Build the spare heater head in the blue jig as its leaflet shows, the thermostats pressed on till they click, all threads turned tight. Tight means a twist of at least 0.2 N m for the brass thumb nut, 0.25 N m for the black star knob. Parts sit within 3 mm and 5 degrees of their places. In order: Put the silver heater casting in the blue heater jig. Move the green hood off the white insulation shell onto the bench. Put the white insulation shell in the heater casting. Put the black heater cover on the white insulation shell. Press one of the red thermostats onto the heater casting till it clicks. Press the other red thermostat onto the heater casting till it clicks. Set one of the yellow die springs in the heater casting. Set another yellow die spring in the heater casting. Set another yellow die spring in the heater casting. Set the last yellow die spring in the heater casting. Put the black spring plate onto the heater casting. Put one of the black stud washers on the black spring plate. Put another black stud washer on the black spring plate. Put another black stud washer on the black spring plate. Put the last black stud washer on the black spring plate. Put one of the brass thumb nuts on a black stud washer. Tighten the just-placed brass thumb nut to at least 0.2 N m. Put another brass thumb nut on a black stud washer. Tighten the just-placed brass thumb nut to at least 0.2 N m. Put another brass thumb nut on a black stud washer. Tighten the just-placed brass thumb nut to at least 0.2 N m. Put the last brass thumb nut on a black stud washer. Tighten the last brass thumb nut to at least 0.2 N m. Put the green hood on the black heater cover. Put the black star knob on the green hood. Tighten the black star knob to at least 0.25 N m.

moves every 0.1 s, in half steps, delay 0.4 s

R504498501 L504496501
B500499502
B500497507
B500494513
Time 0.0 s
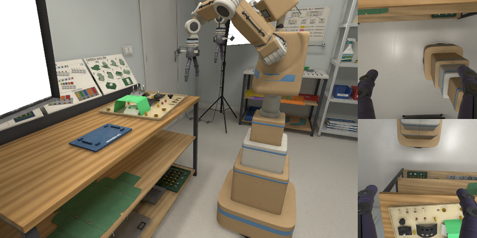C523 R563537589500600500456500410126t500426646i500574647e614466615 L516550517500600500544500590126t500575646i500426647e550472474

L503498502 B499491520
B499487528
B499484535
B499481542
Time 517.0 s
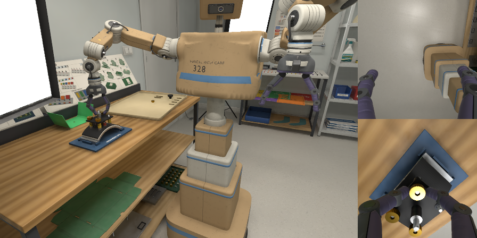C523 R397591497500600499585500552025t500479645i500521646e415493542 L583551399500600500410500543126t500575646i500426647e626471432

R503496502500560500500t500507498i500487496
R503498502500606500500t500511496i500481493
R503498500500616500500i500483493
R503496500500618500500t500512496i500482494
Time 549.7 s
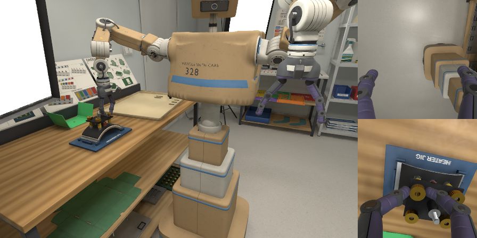C523 R410590491500600500492500400024t500480645i500520646e406491537 L574551378500600500409500542126t500575646i500426647e617471411

R502496501499382502500
R503496502499384502500i500501500
R502494501500398500500t500503501i500497501
R500496503500478500500t500503500i500494499
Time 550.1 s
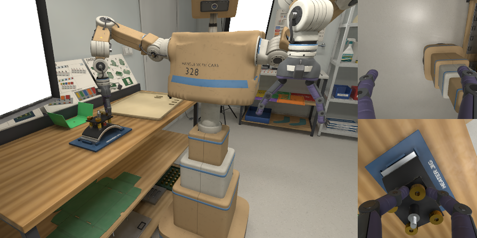C523 R410590491500600500568500426025t500479645i500521646e407490536 L574551378500600500409500542126t500575646i500426647e616471411

R500496503500560500500t500508498i500487496
R503498502500606500500t500511495i500481492
R502498501500614500500i500482493
R502496501500618500500t500512496i500481493
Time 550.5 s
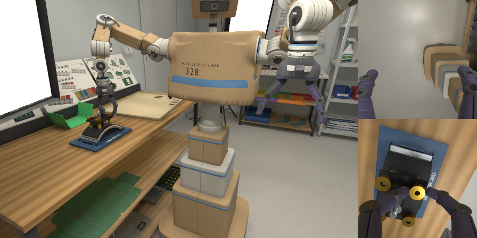C523 R409590491500600500595500468022t500480646i500519647e407488536 L574551378500600500409500542126t500575646i500426647e616471411

R502496501500618500500
R502496501500618500500
R502496501500616500500
R500496503500618500500
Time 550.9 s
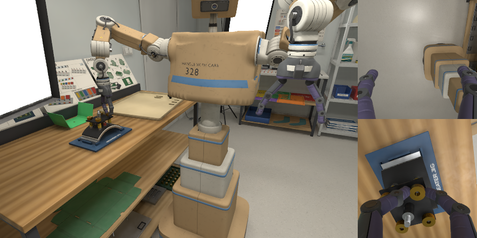C523 R410590491500600500552500415020t500482645i500518646e407490536 L574551378500600500409500542126t500575646i500426647e616471411

R500498503500600500500t500509497i500486495
R500498503499524502500t500503499i500495499
R500496503499440502500t500499500i500501500
R500496503500396500500t500497500i500503500
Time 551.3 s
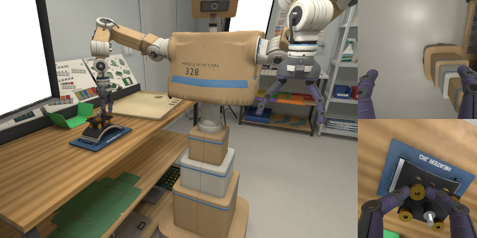C523 R410590491500600500471500404019t500482646i500518646e406492537 L574551378500600500409500542126t500575646i500426647e616471411

R502498501500382500500
R503498502500382500500
R503496502500382500500
R503496502500384500500t500499500i500501500
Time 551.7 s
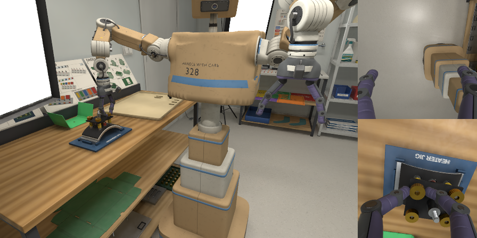C523 R409590491500600499490499400024t500480646i500520647e406492537 L574551378500600500409500542126t500575646i500426647e616471411

R502496501500384500500
R502496501499384502500
R502496501499398502500t500504500i500496500
R503498502500476500500t500503499i500495499
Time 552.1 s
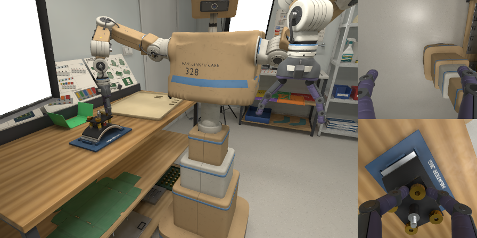C523 R410590491501600500568499427026t500478646i500521646e407490537 L574551378500600500409500542126t500575646i500426647e616471411

R503498502500560500500t500504500i500496500
R502498501500608500500t500503499i500495498
R502496501500616500500t500508497i500488496
R502496501500618500500t500512495i500482492
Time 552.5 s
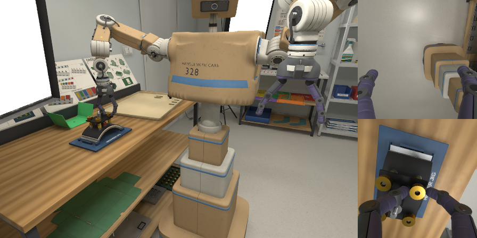C523 R410590491501600500597499476023t500480646i500520646e407489536 L574551378500600500409500542126t500575646i500426647e616471411

R500498503500614500500i500482493
R500496503500614500500t500512496i500482493
R502496501500618500500
R502496501500618500500
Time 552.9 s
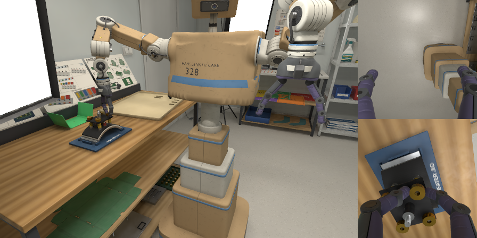C523 R410590491500600500543500409020t500481645i500518646e407490537 L574551378500600500409500542126t500575646i500426647e616471411

R500496503500602500500t500509497i500487495
R502496504500526500500t500503499i500495499
R503496502500440500500t500499500i500501500
R502496501500394500500t500498500i500502500
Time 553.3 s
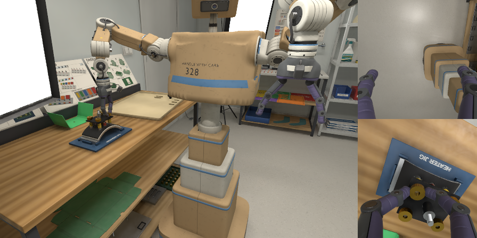C523 R410590491500600500472500404020t500481645i500518646e406492537 L574551378500600500409500542126t500575646i500426647e616471411

R502498501500386500500
R500498503500384500500
R503496502500382500500
R503496502500384500500
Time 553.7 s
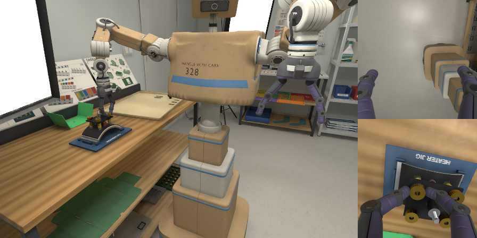C523 R410590491500600500491500400023t500480646i500520646e406492537 L574551378500600500409500542126t500575646i500426647e616471411

R503498502499384502500
R502498501499384502500
R502496501500400500500t500503501i500497501
R502496501500478500500t500504499i500494498
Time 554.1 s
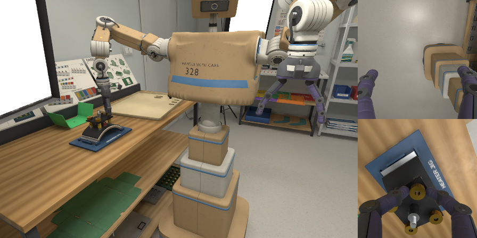C523 R410590491500600500575500434025t500479645i500521646e407490536 L574551378500600500409500542126t500575646i500426647e616471411

R502496501500560500500t500509497i500487496
R502498501500604500500t500512495i500482493
R500498503500614500500
R503496502500618500500t500512496i500482493
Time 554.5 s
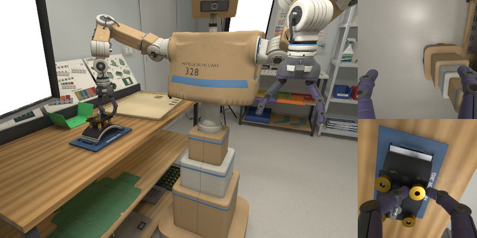C523 R410590491500600500597500475022t500480646i500519647e407489536 L574551378500600500409500542126t500575646i500426647e616471411

R503496502500620500500
R502496501500616500500
R502496501500616500500
R502496501500618500500
